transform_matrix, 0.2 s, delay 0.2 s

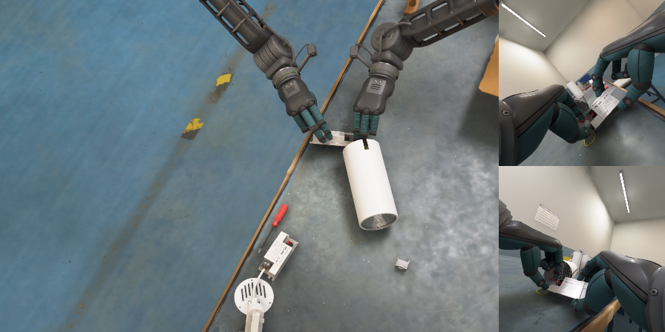R 471 211 33, 35 70 -63, 66 29 69, 34, tips 15 22 124, 24 71 125, 7 71 125, -10 43 56. L 453 289 30, 57 11 -81, -82 0 -57, 4, tips 15 -33 125, 16 -61 125, 7 -44 74, -10 -40 66. Base. Camera 1242 498 1352, -42 -27 -87, -42 90 -8
right matrix: -0.667 0.657 0.351 0.471 0.655 0.293 0.697 0.211 0.355 0.695 -0.626 0.033; gripper: 0.034; thumb: 0.015 0.022 0.124; index: 0.024 0.071 0.125; middle: 0.007 0.071 0.125; ring: -0.010 0.043 0.056
left matrix: 0.062 -0.819 0.570 0.453 -0.994 0.000 0.108 0.289 -0.088 -0.574 -0.814 0.030; gripper: 0.004; thumb: 0.015 -0.033 0.125; index: 0.016 -0.061 0.125; middle: 0.007 -0.044 0.074; ring: -0.010 -0.040 0.066
base: 0.000 0.000 0.000

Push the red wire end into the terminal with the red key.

right matrix: -0.668 0.657 0.351 0.471 0.655 0.294 0.696 0.212 0.354 0.695 -0.626 0.033; gripper: 0.019; thumb: 0.018 0.051 0.115; index: 0.022 0.056 0.121; middle: 0.006 0.059 0.121
left matrix: 0.191 -0.845 0.500 0.452 -0.981 -0.176 0.079 0.288 0.021 -0.505 -0.863 0.038
